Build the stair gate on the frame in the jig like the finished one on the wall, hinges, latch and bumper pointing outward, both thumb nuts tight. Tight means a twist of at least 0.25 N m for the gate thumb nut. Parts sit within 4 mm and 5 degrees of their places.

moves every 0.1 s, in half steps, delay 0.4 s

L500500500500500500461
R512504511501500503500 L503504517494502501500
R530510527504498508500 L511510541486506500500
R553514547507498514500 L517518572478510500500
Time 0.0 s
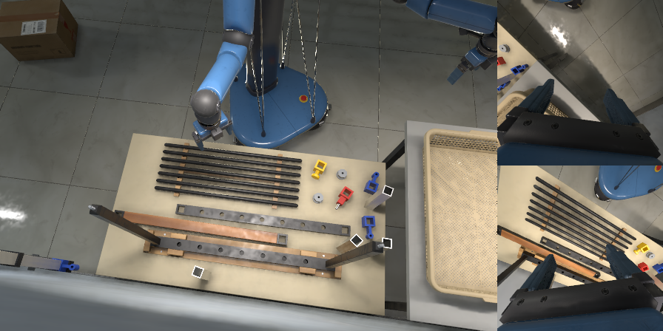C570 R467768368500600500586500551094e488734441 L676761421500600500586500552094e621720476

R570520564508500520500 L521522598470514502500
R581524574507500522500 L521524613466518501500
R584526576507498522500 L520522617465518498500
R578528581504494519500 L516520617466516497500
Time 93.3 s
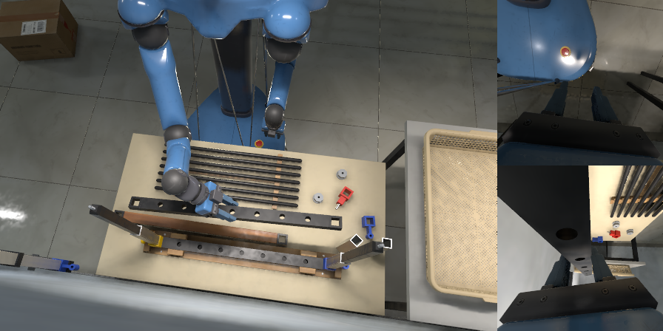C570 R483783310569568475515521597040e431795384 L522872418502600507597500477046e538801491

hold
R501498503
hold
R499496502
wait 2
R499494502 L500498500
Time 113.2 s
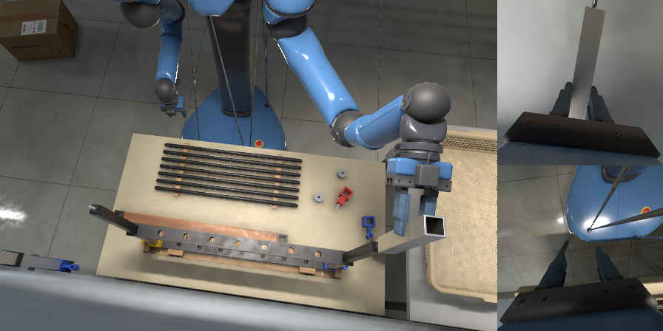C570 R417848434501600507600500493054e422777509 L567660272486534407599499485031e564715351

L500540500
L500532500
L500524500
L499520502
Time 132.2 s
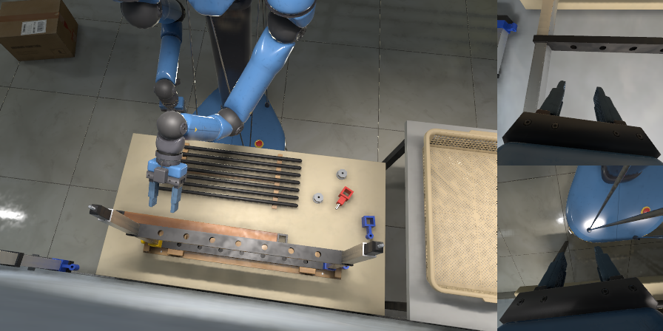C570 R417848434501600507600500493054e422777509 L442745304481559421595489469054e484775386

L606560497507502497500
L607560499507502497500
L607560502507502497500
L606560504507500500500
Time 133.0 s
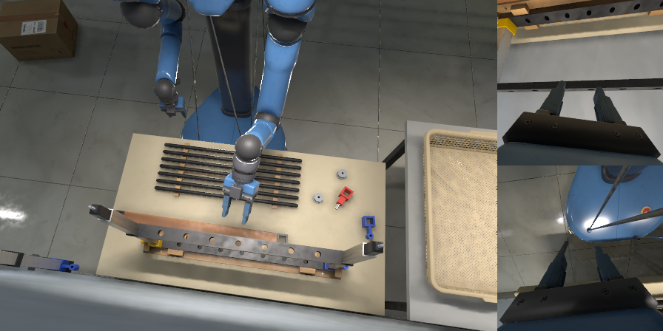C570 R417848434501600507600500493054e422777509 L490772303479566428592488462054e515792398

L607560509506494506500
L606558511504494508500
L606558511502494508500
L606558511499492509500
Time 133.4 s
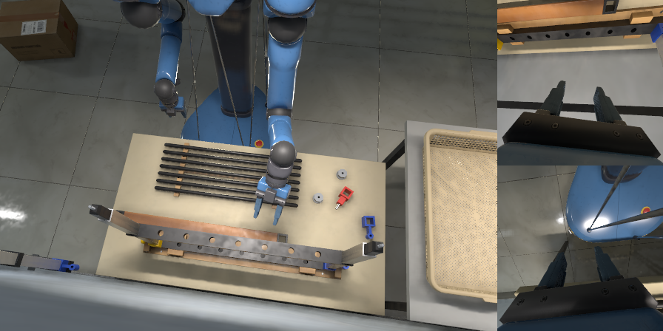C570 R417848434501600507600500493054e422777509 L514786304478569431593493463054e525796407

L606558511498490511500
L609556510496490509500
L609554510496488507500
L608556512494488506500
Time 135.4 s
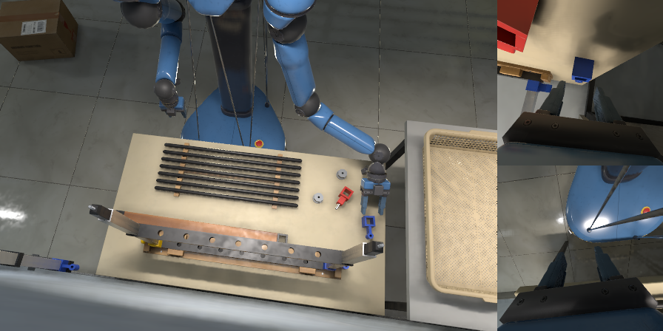C570 R417848434501600507600500493054e422777509 L610837319496558418600500495054e549794414

L500540476
L501532481
L500526483
L500524486
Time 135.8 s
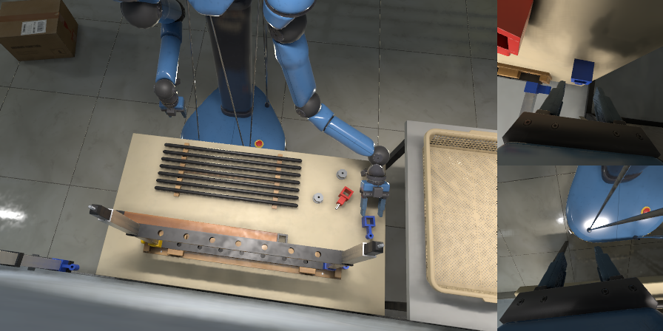C570 R417848434501600507600500493054e422777509 L610841316496557418600500496054e551793412

L500514493
hold
hold
L500500500500500500460
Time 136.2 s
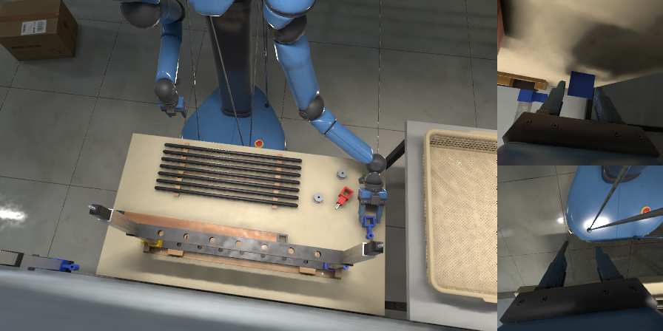C570 R417848434501600507600500493054e422777509 L610848311497557418600500496054e554791409

L500500500500500500460
L500500500500500500460
L500500500500500500460
L500500500500500500490
L500500500501500498490
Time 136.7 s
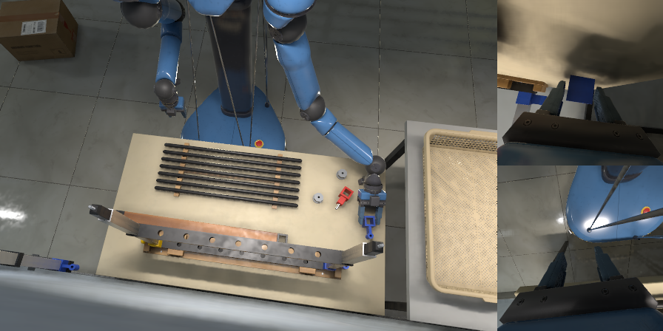C570 R417848434501600507600500493054e422777509 L610848311497557418600500496045e554791409

L500500500501500498490
hold
hold
hold
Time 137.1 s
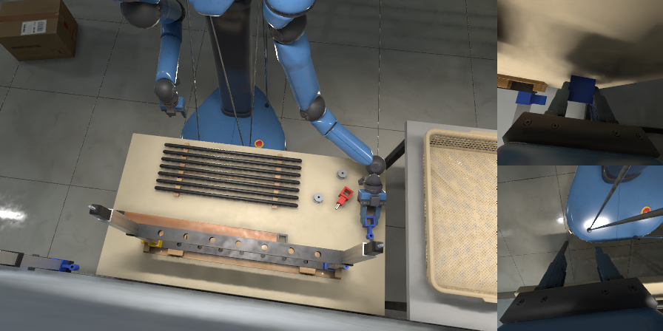C570 R417848434501600507600500493054e422777509 L610848311497557418600499496040e554791409

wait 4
L498502499
hold
hold
L500478500
L500454500
L500446500
L500454500
L500472500
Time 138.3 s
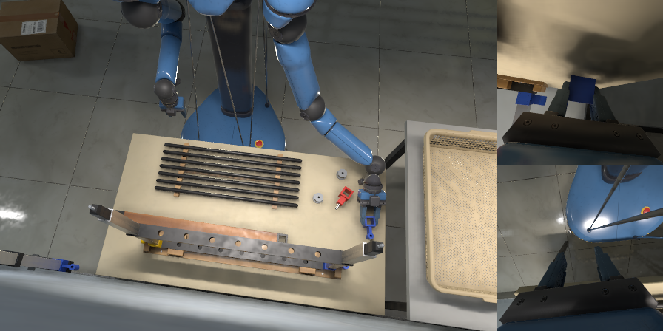C570 R417848434501600507600500493054e422777509 L610847311497557418600499496039e553792409

hold
hold
hold
R500498500 L500498500
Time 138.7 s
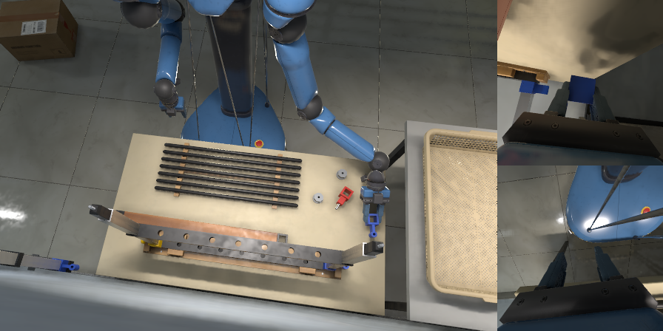C570 R417848434501600507600500493054e422777509 L610837311497558418600499496039e551792410

R500490500e496494499 L500490500e503492499
R500478500e496480499 L500476500e503478499
R500464500e498466499 L500462500e503464499
R500452500e500460500 L500452500e501458498
R499450502e500458500 L500450500e500458500
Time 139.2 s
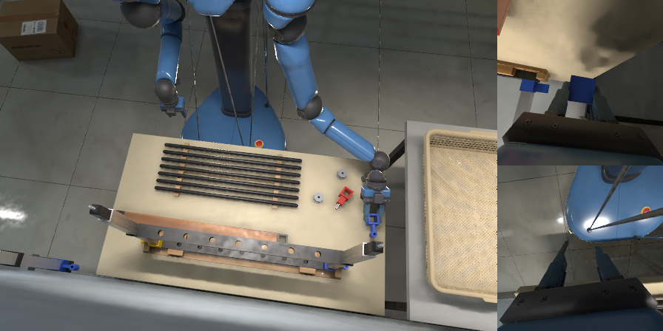C570 R417848434501600507600500493054e422776509 L610837311497557418600499496039e551792410

R499454502e500460500 L500454500e500460500
R500460500e498462499 L500460500e501460498
R500462500e498462499 L500462500e501460498
R500462500e499462497 L500460500e500460500
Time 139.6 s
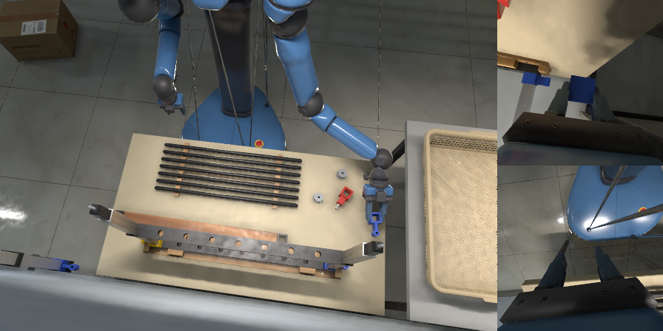C570 R417839434501600507600500493054e422768509 L610828311497557418600499496039e551784410

R500462500e499462497 L499460502e500460500
R500462500e498462499 L499462502e501460498
R500468500e499462497 L500470500e503460499
R499484502e499474497 L500484500e504470498
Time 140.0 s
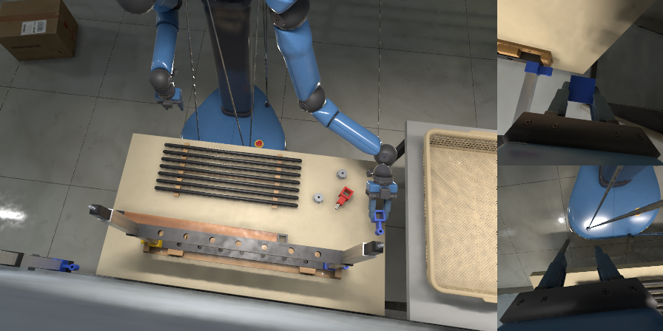C570 R417829434501600507600500493054e422759509 L610818311497557418600499496039e551775410

R500496500
hold
hold
hold
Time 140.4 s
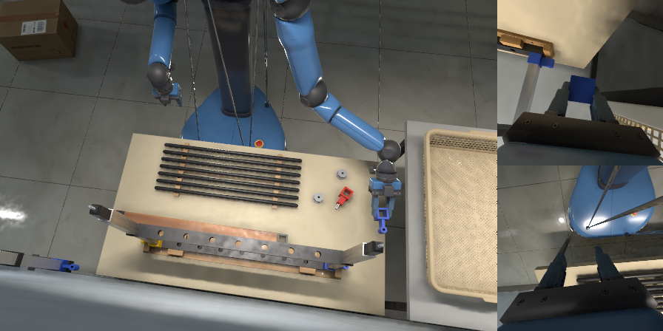C570 R417822434501600507600500493054e422751509 L610811311497557418600499496039e551766410

L501494498
L504474491506502502500
L508450481512502501500
L512422472518500498500
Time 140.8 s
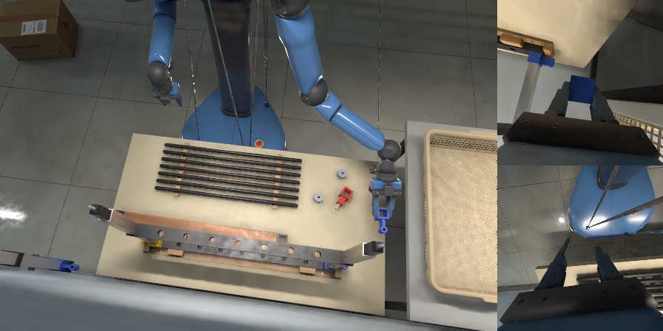C570 R417822434501600507600500493054e422751509 L610811311497557418600499496039e551767410

L513404466524498497500
L517392463528492495500
L518390462527486492500
L517388461525482488500
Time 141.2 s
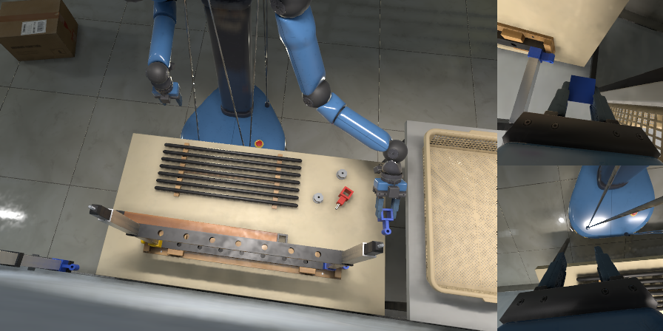C570 R417822434501600507600500493054e422751509 L612801307497564423600499495039e554764406

L512388460522476486500
L511386459516472484500
L507386457513470485500
L501386455508468484500
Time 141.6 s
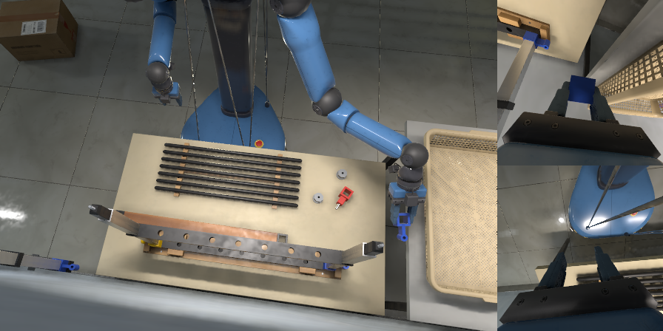C570 R417822434501600507600500493054e422751509 L616777299508578438600493504039e561755392

L496386456506466484500
L489386456501464484500
L481386456497464483500
L473388458494464484500
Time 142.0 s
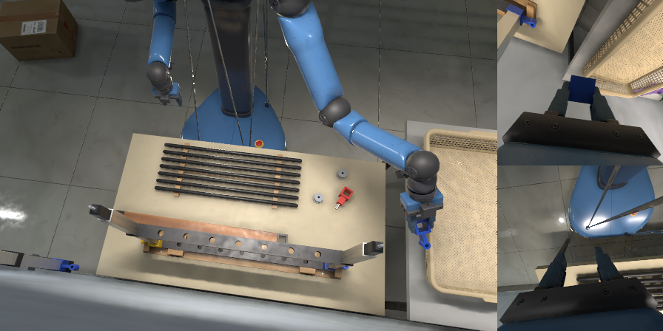C570 R417822434501600507600500493054e422751509 L617751289531582451594480526039e562743376

L466388460490464486500
L456390465487464487500
L448394470483462489500
L437398475480460491500
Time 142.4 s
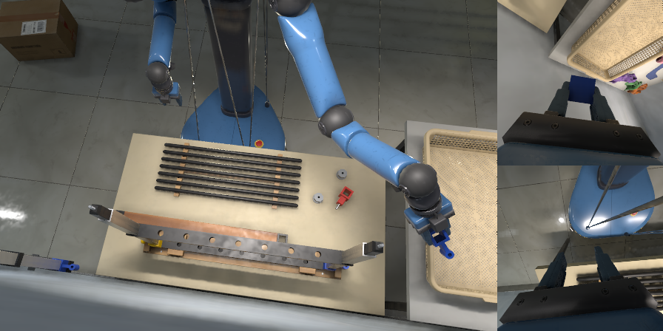C570 R417822434501600507600500493054e422751509 L614726279553576462580470551039e557728361

L426404481474460492500
L413414490470458494500
L406428497471458497500
L400452502469460499500
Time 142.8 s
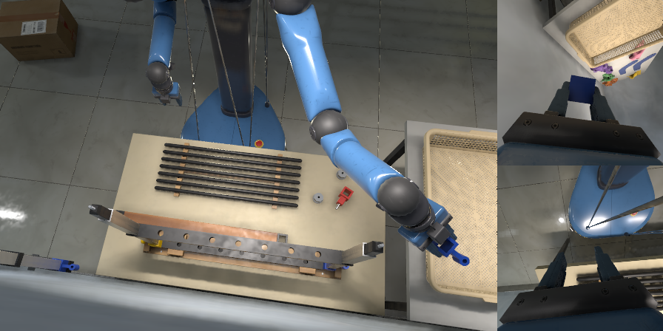C570 R417822434501600507600500493054e422751509 L602702272569567471559472576039e546713350

L400476505474462499500
L422496505481470499500
L448508506488482499500
L474510502
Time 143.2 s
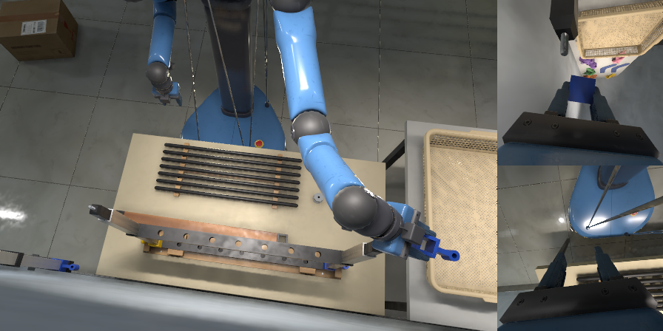C570 R417822434501600507600500493054e422751509 L581687271578559480530491595039e531703344

L494502501500498500500
hold
hold
L502520501
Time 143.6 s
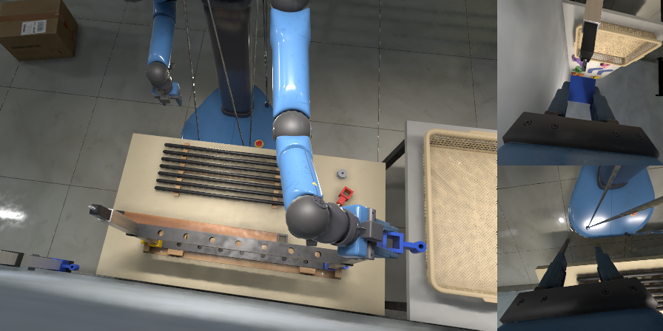C570 R417822434501600507600500493054e422751509 L568687272581557487515501599039e522701344

L503538499502498501500
L503540499
L502534501
L500528500
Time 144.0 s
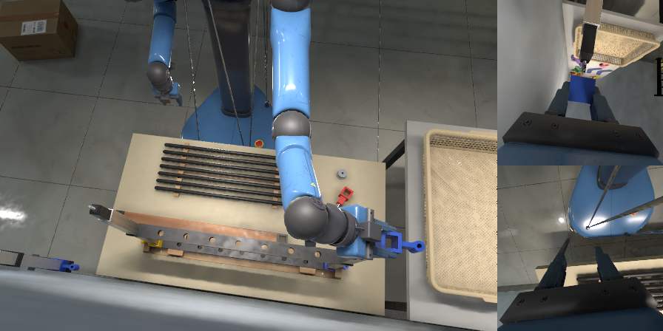C570 R417822434501600507600500493054e422751509 L568689272581557488515500599039e522702344

L500520500
L499520502
L499522502
L500532500
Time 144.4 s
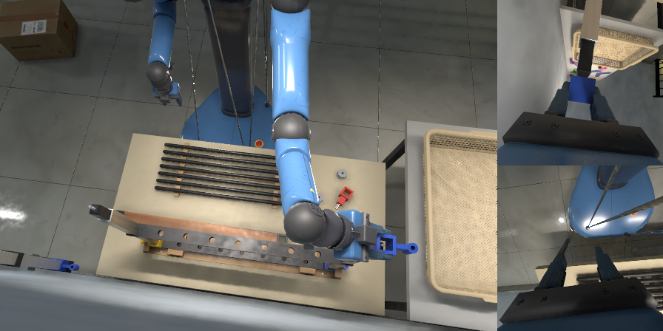C570 R417822434501600507600500493054e422751509 L569697272581557489514500599039e523707345

L500542500
L500542500
L500536500
L502530501
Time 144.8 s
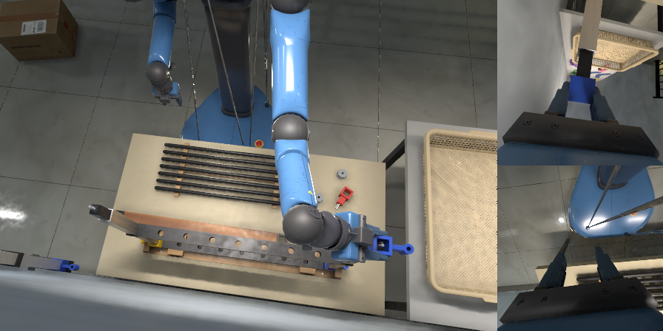C570 R417822434501600507600500493054e422751509 L568702272581558489514500599039e523711346

L502524501
L500512500
L500504500
hold
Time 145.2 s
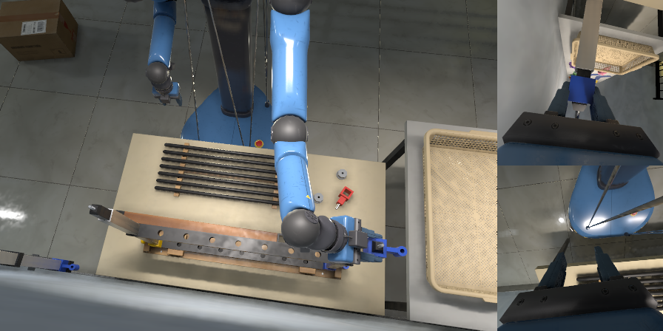C570 R417822434501600507600500493054e422751509 L568711272581557489514500599039e523717348

hold
L502500501500500500514
hold
hold
hold
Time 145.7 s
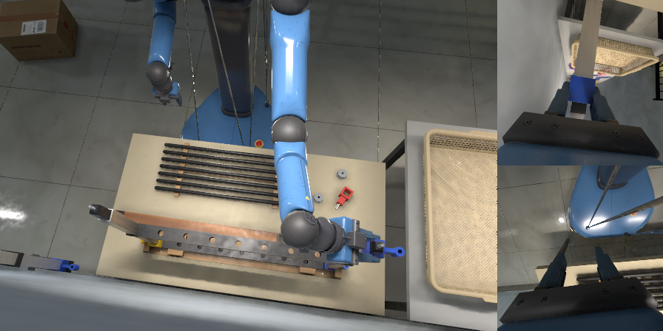C570 R417822434501600507600500493054e422751509 L568713272581557489514500599039e523718349

hold
hold
L494496501
L481480504
L465460505
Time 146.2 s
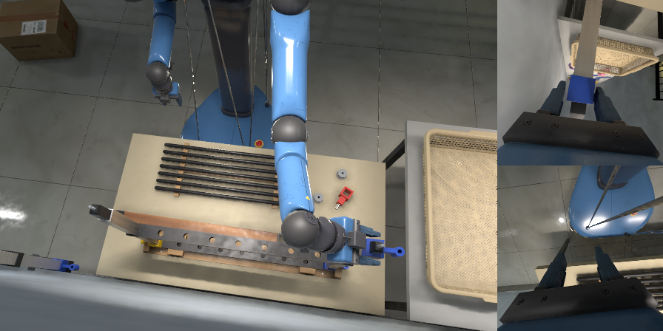C570 R417822434501600507600500493054e422751509 L569713272581557489514500599053e523718349

L452448506
L447450510503504499500
L458478513511512502500
L472508517517520504500
L487538523524532507500
